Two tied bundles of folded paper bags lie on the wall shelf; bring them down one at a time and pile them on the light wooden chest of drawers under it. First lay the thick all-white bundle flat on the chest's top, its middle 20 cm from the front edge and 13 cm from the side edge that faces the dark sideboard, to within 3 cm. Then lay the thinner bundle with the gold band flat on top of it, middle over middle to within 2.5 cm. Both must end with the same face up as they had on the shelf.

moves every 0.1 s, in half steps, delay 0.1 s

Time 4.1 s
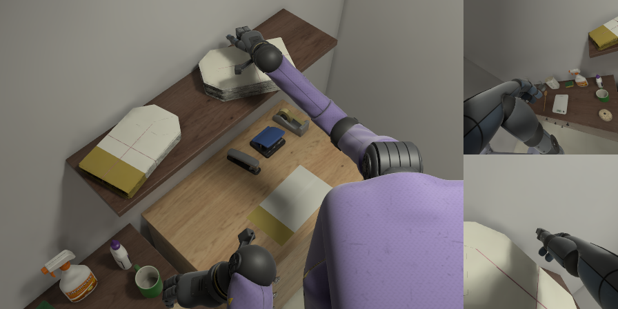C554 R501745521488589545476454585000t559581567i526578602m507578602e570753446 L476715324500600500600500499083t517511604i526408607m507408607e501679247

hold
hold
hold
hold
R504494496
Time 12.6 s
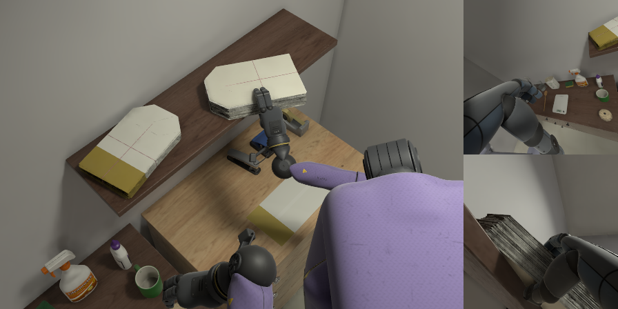C554 R511757480475514596497401514053t517508606i526577606m507577606e597773413 L476715324500600500600500499083t517511604i526408607m507408607e501679248

hold
R504490496t503535490i500473493m500484498
R504482496502500500500i500474492m500485497
R505472487504498502500
R508462477506496501500
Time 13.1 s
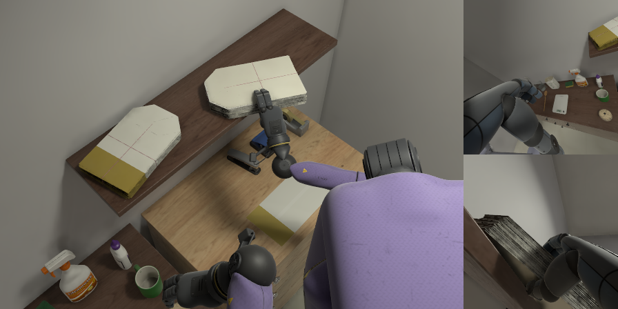C554 R511757480475514596496401514040t516514605i526570607m507570607e597773413 L476715324500600500600500499083t517511604i526408607m507408607e501679248

R513464454504492502500
R521472429502486500500
R525482411500482500500
R528490400498480500500
R525496397498478498500e564474475
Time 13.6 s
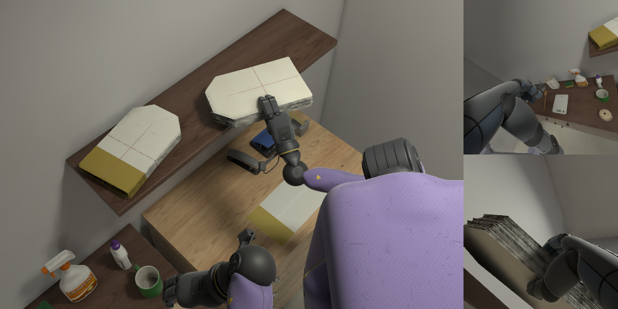C554 R515750466465513593495401512039t516515605i526569606m507569606e607771408 L476715324500600500600500499083t517511604i526408607m507408607e501679247

R523500399498476498500e561466489
R516512404496474498500e551468492
R504528411494472497500
R494540422491470493500
R486546429491468493500
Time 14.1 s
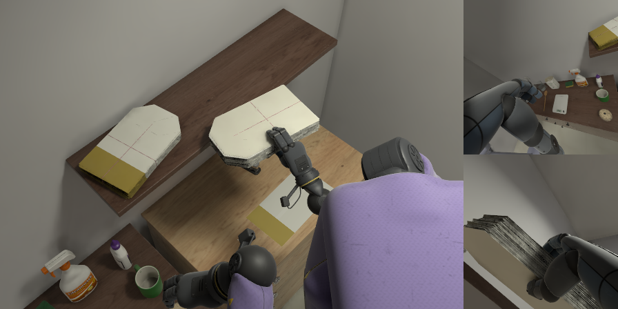C554 R519753439445519582489402516039t516515605i526569606m507569606e623763403 L476715324500600500600500499083t517511604i526408607m507408607e501679248

R488542443493474495500
R492528463496482496500
R498514480498490498500
R501504490
hold
